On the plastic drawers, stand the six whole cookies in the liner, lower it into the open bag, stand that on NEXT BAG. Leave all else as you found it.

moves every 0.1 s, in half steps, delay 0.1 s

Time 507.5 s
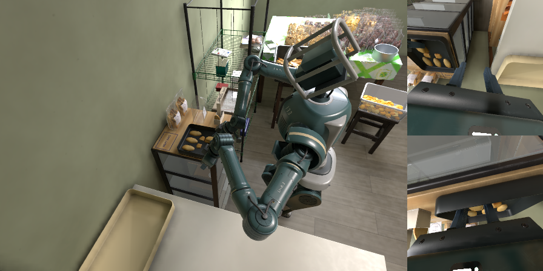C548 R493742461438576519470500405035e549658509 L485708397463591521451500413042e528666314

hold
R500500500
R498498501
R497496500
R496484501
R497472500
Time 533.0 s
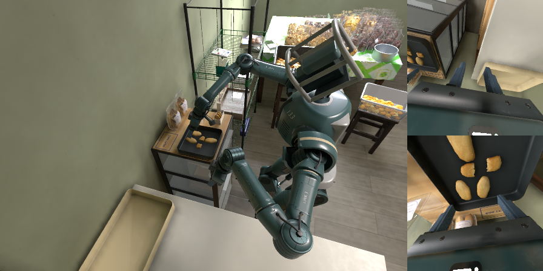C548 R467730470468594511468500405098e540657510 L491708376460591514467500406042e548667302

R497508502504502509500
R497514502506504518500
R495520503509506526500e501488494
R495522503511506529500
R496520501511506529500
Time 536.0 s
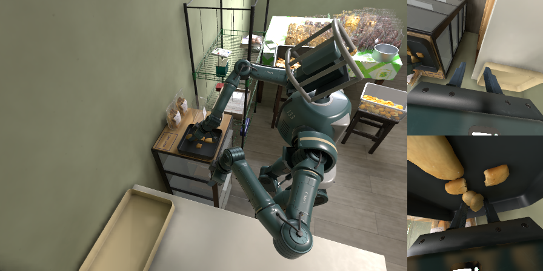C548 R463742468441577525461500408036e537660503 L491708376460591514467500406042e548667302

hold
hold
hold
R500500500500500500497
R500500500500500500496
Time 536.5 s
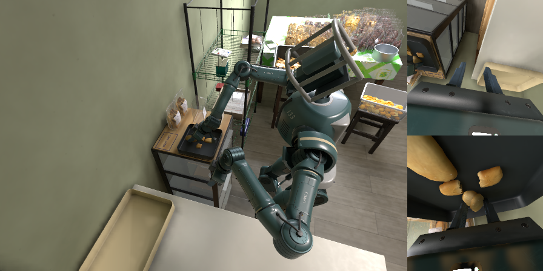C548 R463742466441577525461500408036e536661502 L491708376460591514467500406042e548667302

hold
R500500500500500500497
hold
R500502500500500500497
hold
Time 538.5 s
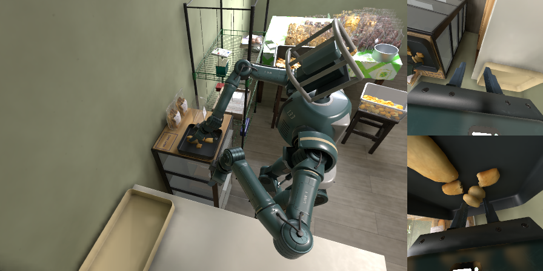C548 R464741465440576525461499408035e536660502 L492708376460591514467500406042e548667302

R504510502502500496497
hold
R506510501500500497497
R508508501
R508498501500500497497
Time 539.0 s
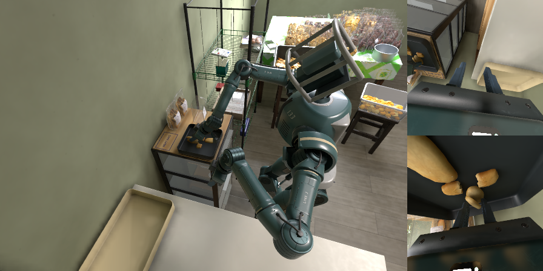C548 R465741465440576525461499408027e536659502 L492708376460591514467500406042e548667302

R507484500
R504468499
R502460499
R500468500
hold
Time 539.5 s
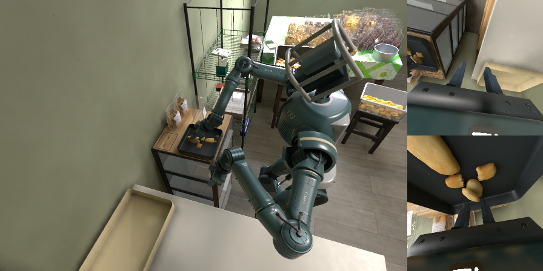C548 R466735465441577525461500408024e538655503 L492708376460591514467500406042e548667302

R500498500
hold
hold
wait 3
R498498501497498492540
R496494501496496484540
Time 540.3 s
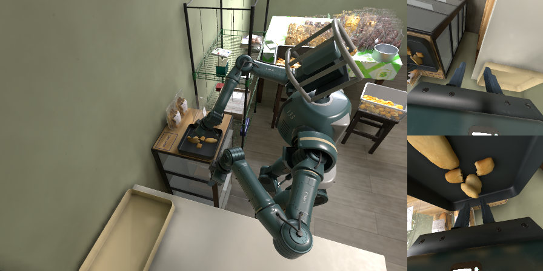C548 R466733465441577525461500408024e538654503 L491708376460591514467500406042e548667302

R494492502494494477540
R494490502490494473532
R494488502487494472500
R494490502489494474500
R496492501492494479500
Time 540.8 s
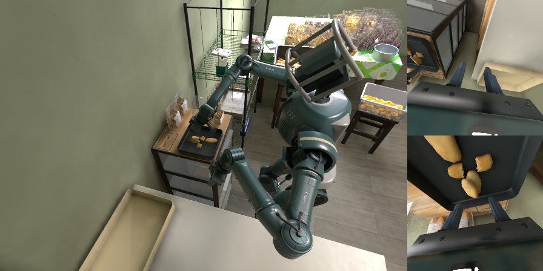C548 R465731466457589516465500406065e538655506 L491708376460591514467500406042e548667302

R497494500494496485500
hold
hold
hold
hold
hold
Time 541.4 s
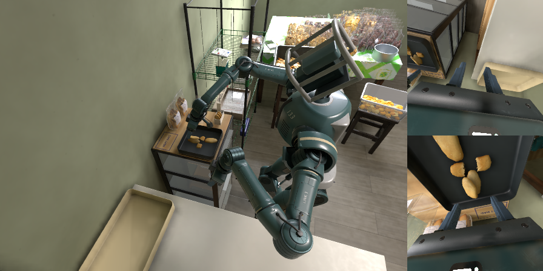C548 R464730466468594511468500405070e538658505 L491708376460591514467500406042e548667302

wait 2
R498504501501496504487
R498508501503490510500
R498512501504484516500
R497514500504480522500
R497518500503476525500e509494523
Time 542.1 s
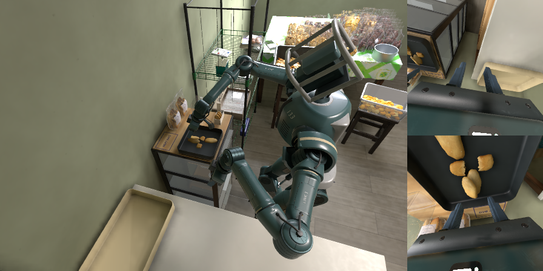C548 R464731466460591510474500403057e539657508 L491708376460591514467500406042e548667302

R498520501504474526500e509496523
R500518500503476525500e508500521
R499516498502480520500
R499520498502486516500
R499526498501490509500
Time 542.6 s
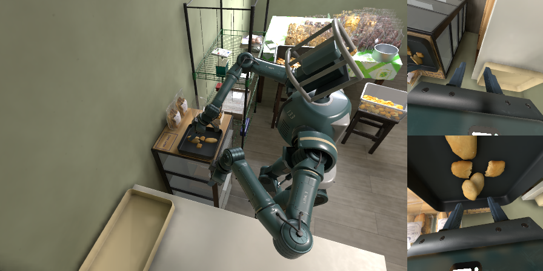C548 R463736466440580502496500400057e541657513 L491708376460591514467500406042e548666302

R497528500501494504500
R496524501
R497516500
R500504500500502500479
hold
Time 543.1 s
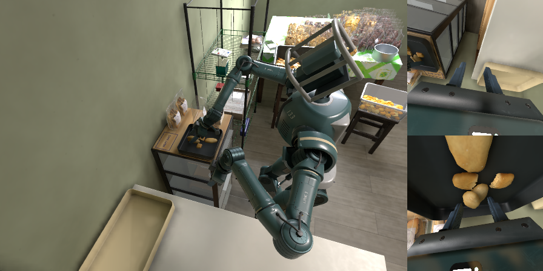C548 R462742466436577500501500400057e540661514 L491708376460591514467500406042e548666302

R500500500500500500500
hold
hold
hold
hold
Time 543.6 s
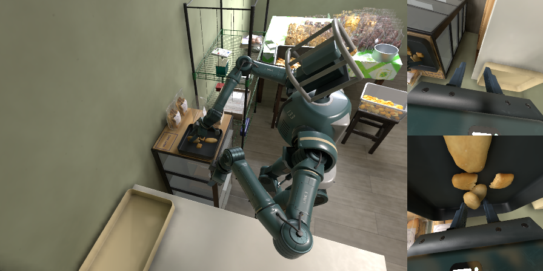C548 R462742465436577500500500400036e540661514 L491708376460591514467500406042e548666302

hold
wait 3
R500500500500500500497
R500500500500500500496
hold
R500500500500500500497
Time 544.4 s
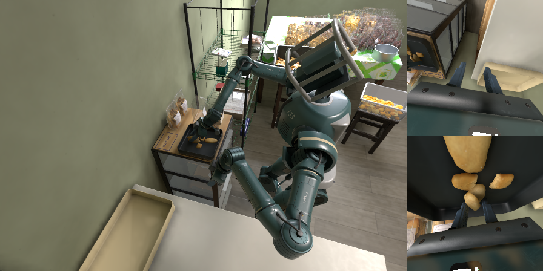C548 R463742465436577500500500400032e540661514 L491708376460591514467500406042e548666302

hold
hold
hold
R500500500
R500498500
R500496500500500500497
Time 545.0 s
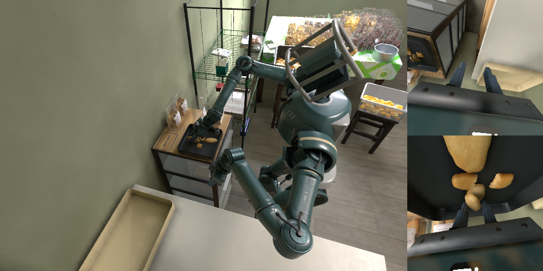C548 R463742465436577500500500400029e540661514 L491708376460591514467500406042e548666302

R498494501
hold
R500498500500500500512
R504500499
R510502500
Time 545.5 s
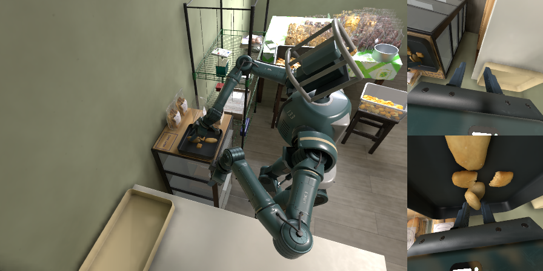C548 R462741466436577500500500400028e541661514 L491708376460591514467500406042e548666302

R513504501
R511504502
hold
R502502499500500500497
hold
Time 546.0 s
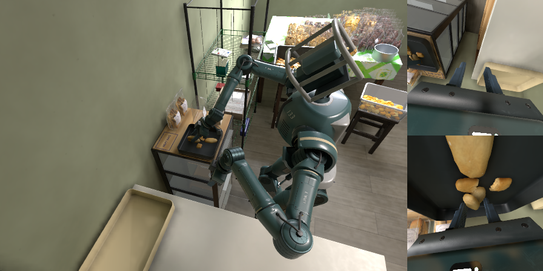C548 R465742466436577500500500400039e541661515 L491708376460591514467500406042e548666302

R500500500
R500500500500500500497
hold
R500500500500500500497
R502500499
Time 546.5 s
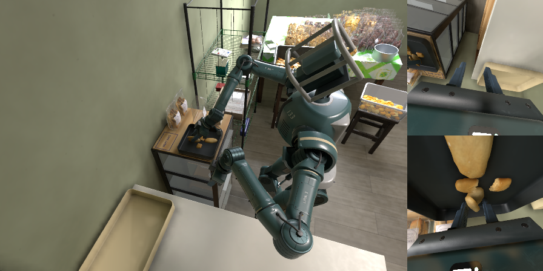C548 R465742465436577500500500400033e541661515 L491708376460591514467500406042e548666302

R504500499
R506490498500500500497
R504474499
R503464500500500500497
R500460500
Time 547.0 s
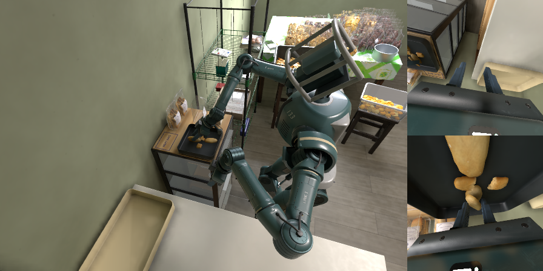C548 R466739465436577500500500400027e542659516 L491708376460591514467500406042e548666302

R502468499
hold
hold
hold
hold
hold
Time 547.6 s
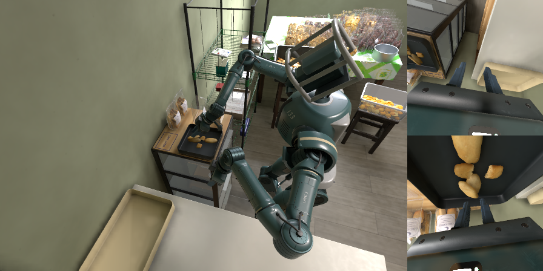C548 R466733465436577500500500400024e543655517 L491708376460591514467500406042e548666302

hold
hold
R499500498500500500531
hold
hold
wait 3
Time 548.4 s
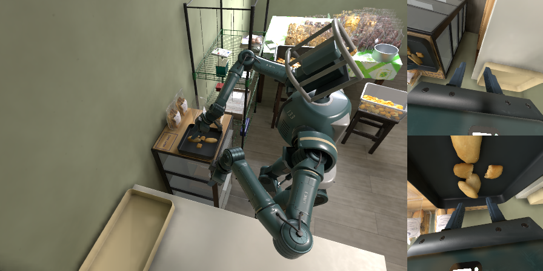C548 R466733465436577500500500400054e543655516 L491708376460591514467500406042e548666302

R500504503500496500500
R500512503500492500500
R500522503500490500500
R498524501500488500500
R498524501500490500500
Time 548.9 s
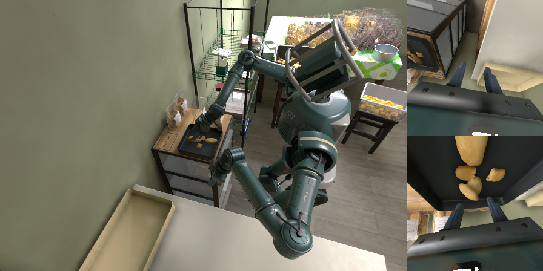C548 R466736465436577497505500400055e543657517 L491708376460591514467500406042e548666302

R498524501
R500522500
R500518500
R500512500
hold
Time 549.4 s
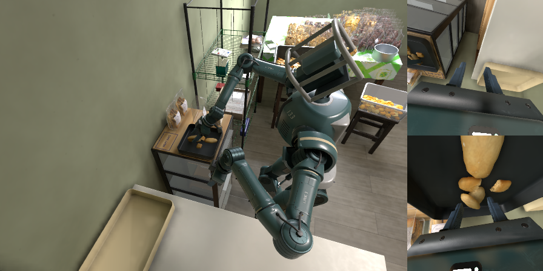C548 R466742466436577494509500400055e542661518 L491708376460591514467500406042e548666302

hold
hold
R502500499500500500497
R500500497
R499500496500500500497
R499500496500500500497
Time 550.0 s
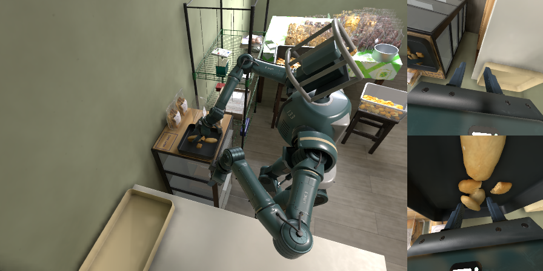C548 R466742465436577494509500400052e542661518 L491708376460591514467500406042e548666302

R501500494500500500497
R501500494500500500497
R501500494500500500497
R499500496500500500497
R499500498500500500497
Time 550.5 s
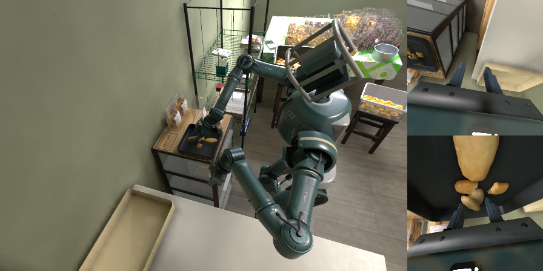C548 R466742464436577494509500400044e542661517 L491708376460591514467500406042e548666302

R499500498500500500497
R500500500500500500497
R500500500500500500497
hold
hold
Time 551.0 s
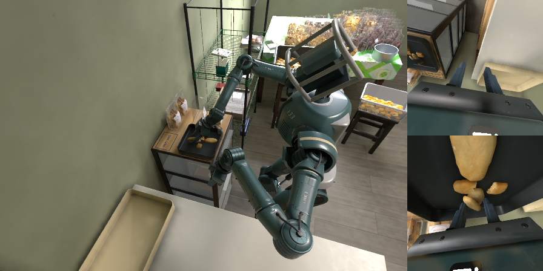C548 R466742464436577494509500400037e542661517 L491708376460591514467500406042e548666302

hold
R500500500500500500497
R500500500500500500496
hold
R501500502500500500497
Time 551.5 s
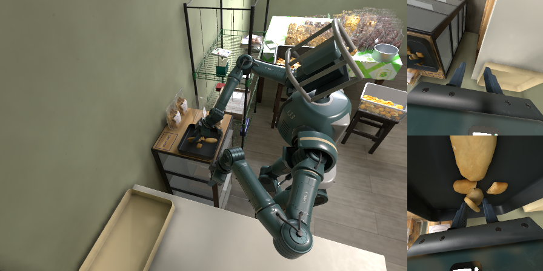C548 R466742464436577494509500400033e542661517 L491708376460591514467500406042e548666302

hold
R500502500500500500497
R500502500
hold
hold
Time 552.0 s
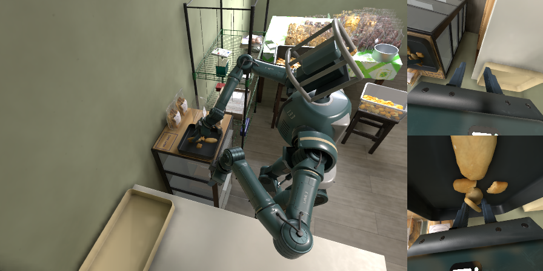C548 R466742464436576494509500400029e542661517 L492708376460591514467500406042e548666302

R502502499
R502500499
R500498500502500499497
R498496501
hold
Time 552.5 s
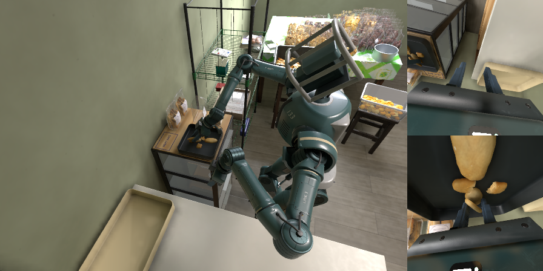C548 R466742464436577494509500400026e542661517 L491708376460591514467500406042e548666302

R502498499500500500513
R504498499
R508500501
R512502503
R513504501
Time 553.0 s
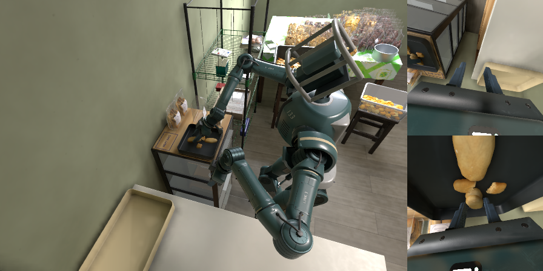C548 R467741464436577494509501400039e542660517 L491708376460591514467500406042e548666302

R507504500
hold
hold
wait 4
R500500500500500500497
R500500500500500500496
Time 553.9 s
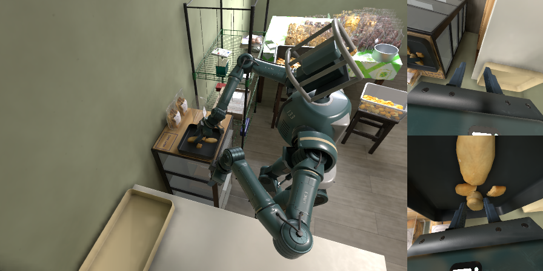C548 R468742464436577494509500400038e542661518 L491708376460591514467500406042e548666302

hold
R500500500500500500497
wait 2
R500498500
R503496500
R504488499e502486499
R504476499e504476499
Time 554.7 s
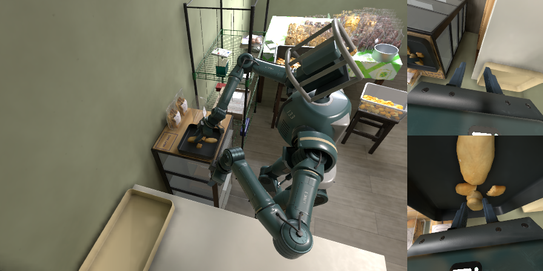C548 R469741464436577494509500400033e543660518 L491708376460591514467500406042e548666302

R503466498
R502462499
R500468500
hold
hold
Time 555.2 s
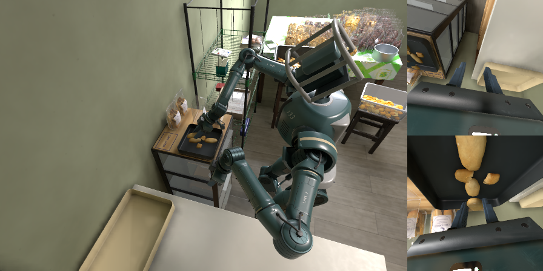C548 R469733464436577494509500400033e544654518 L491708376460591514467500406042e548667302

hold
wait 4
R502482503497502500500
R507460510494504499500
R519442526484508499500
R529434541476514497500
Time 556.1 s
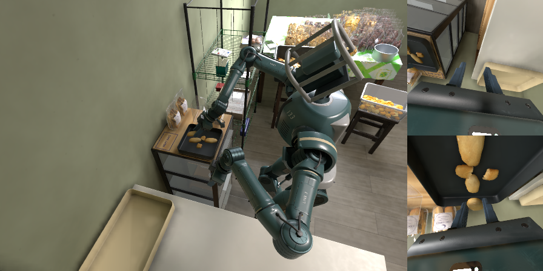C548 R470729465436577494508498400033e546652520 L491708376460591514467500406042e548667302

R540424560465522493500
R549420568457528489500
R559428578447534481500e601492590
R565440584437540474500e613508589
R569456589429546467500
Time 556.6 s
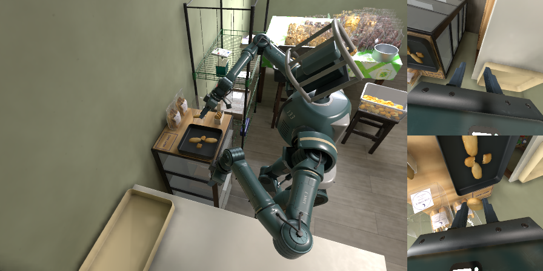C548 R482710480440577481485465408033e566646541 L491708376460591514467500406042e548667302

R569468586428548461500
R566480578430548454500
R558488567432550450500
R544498552436550445500
R534508537441548439500
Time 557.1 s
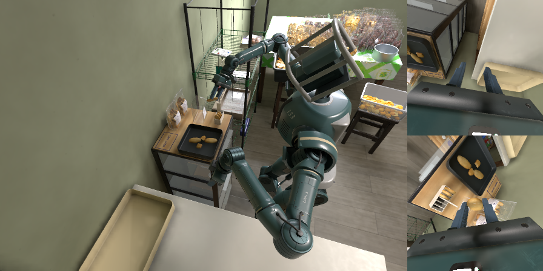C548 R500702501453575455434435461033e594656557 L492708376460591514467500406042e548666302

R525518524446544435500e500504500
R517522513452540436500e486504498
R508520504461534442500e478506496
R506520501468526449500e478508496
R503514500476520463500e482502496
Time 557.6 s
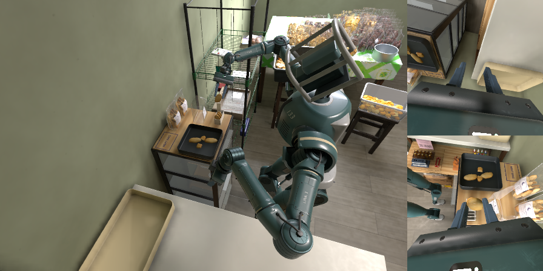C548 R506706507472570434404478518033e595660558 L491708376460591514467500406042e548666302

R500508500484514477500
R500504500492506489500
hold
hold
hold
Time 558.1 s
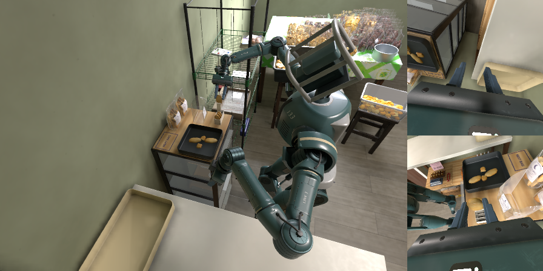C548 R506708507478565428405501530033e592660557 L491708376460591514467500406042e548667302

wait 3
R503504498506512498500
R504510495510522497500
R503520493510522497500
R500534493506514498500
R498552494
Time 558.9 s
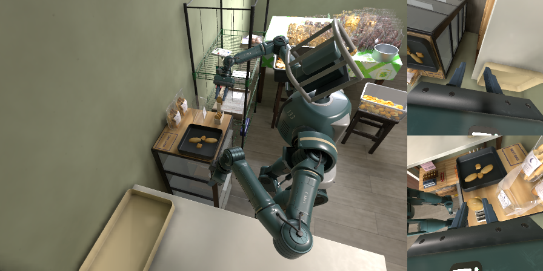C548 R507710506471570434409500541033e595659558 L492708376460591514467500406042e548667302

R498566494500502500500
R499566496
R500558497
R499546498
R498536497
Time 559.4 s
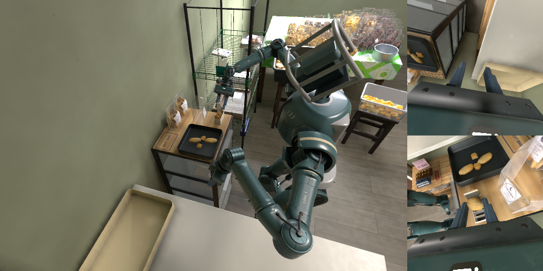C548 R507726505469570436410500543033e593664558 L491708376460591514467500406042e548667302

R498532497
R499524498
R500514500e493494497
Re493492497
hold
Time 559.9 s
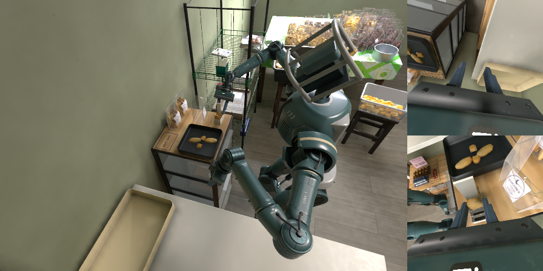C548 R506733504469570436410500543033e591666557 L492708376460591514467500406042e548667302

hold
R502500499502500499509
hold
R500500500500500500500
hold
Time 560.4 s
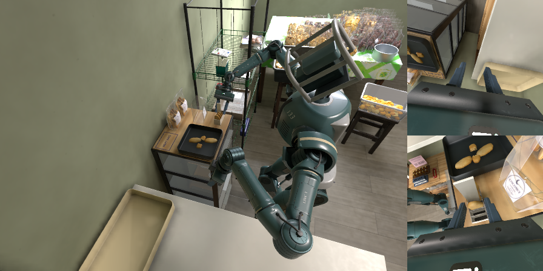C548 R506733504469571436410500543042e590665557 L491708376460591514467500406042e548667302

R500496500
R500480500
R500460500
R500436500
R502418499
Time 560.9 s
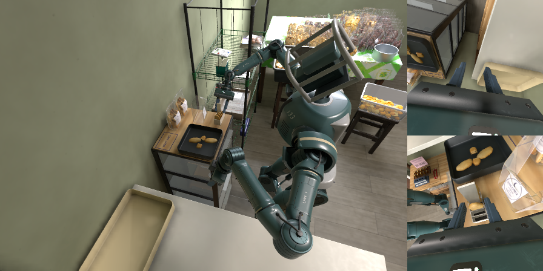C548 R506729504469570436410500543042e591664557 L491708376460591514467500406042e548667302

R500414493506496505500
R497420485513492511500
R493446473526486519500
R489472461537476528500
R486492446552464534500e461448476
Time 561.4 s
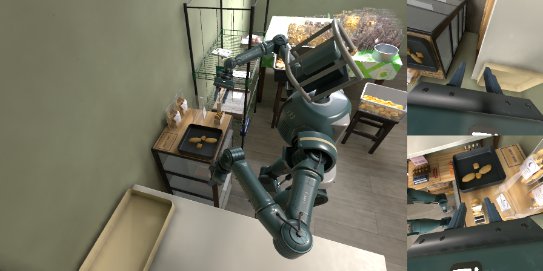C548 R506709501467574442408488538042e594657557 L492708376460591514467500406042e548667302

R483502436560454536503e442436463
R482510427564446528500e419432445
R481518425566438519500e403436427
R479526426567434511500e397444411
R479536426564430503500e395460398
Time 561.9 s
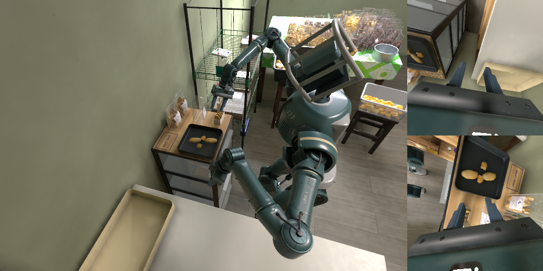C548 R501710484465589472411459479045e576641545 L491708376460591514467500406042e548666302

R480550428555426495500e401484396
R481560432547426491500
R484562443535434487500
R487558455526446484500
R492546469518460487500
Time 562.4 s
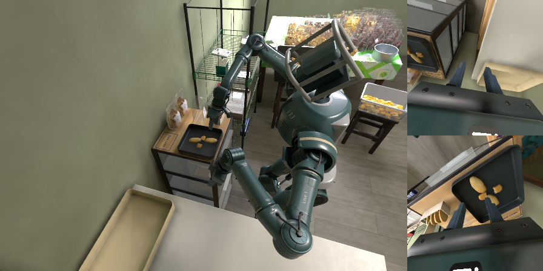C548 R495723466479598499448488416045e550639519 L491708376460591514467500406042e548667302

R495532479513472491500
R497516490505484494500
R499506496
hold
hold
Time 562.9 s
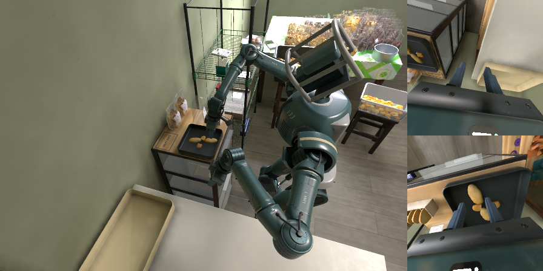C548 R494730461487599505468501405045e544645511 L491708376460591514467500406042e548667302

hold
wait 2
R498510501499492496497
R496522501499482491500
R494532502497474485500
R494534502497470485500
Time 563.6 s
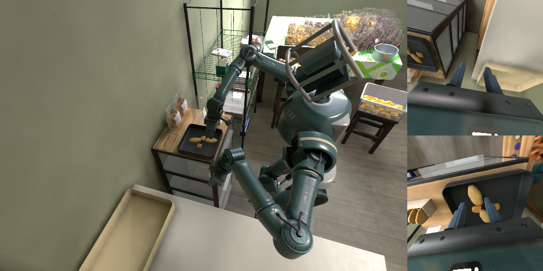C548 R493733461490599503474501404042e543647511 L492708376460591514467500406042e548667302

R496536501496476488500
R497536500497486492500
R497532500
R500526500500498500500
R500516500
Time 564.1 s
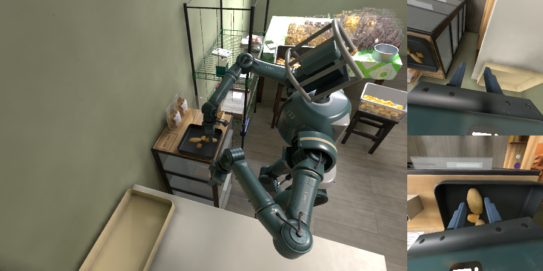C548 R492742461500600500491500400042e540657511 L491708376460591514467500406042e548667302

hold
hold
hold
R500498500500500500497
R500498500500500500496
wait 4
